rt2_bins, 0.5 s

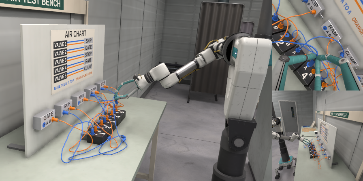R 590 -396 180, 80 10 -60, 32 -90 28, 0, tips 0 -11 199, 1 1 200, -5 3 198. Base. Camera 183 948 607, 21 -94 -26, -97 -23 7

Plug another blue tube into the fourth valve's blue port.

0 136 121 126 139 120 117 255 128 128 128 128 128 128 128 128 128 128 128 128
